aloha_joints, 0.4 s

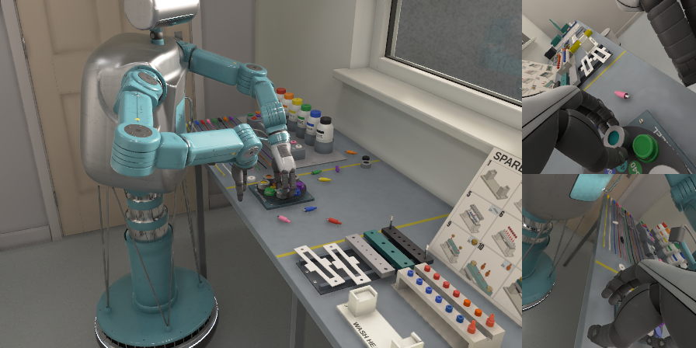R joints 67 84 -72 126 110 -58 -59, 340 -267 72, 0 0 -100, 0 100 0, 42, tips 15 18 124, 24 75 125, 7 75 125. L joints 86 -9 -93 71 64 -50 22, 461 -206 43, 0 0 -100, -42 91 0, 28, tips 15 -24 124, 24 -67 125, 6 -68 125. Torso joints 264. Base. Camera 388 -1457 725, 1 89 -45, 100 0 1
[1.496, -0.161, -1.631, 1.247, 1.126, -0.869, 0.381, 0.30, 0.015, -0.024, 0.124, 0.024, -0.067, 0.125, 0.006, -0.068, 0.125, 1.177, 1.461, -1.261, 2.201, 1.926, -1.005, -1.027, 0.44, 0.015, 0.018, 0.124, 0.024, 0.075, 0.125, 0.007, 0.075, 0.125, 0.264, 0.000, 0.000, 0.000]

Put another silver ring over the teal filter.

[1.496, -0.161, -1.631, 1.247, 1.125, -0.869, 0.382, 0.36, 0.015, -0.020, 0.124, 0.024, -0.070, 0.126, 0.006, -0.071, 0.125, 1.177, 1.461, -1.261, 2.200, 1.926, -1.006, -1.027, 0.44, 0.015, 0.018, 0.124, 0.024, 0.075, 0.125, 0.007, 0.076, 0.125, 0.264, 0.000, 0.000, 0.000]
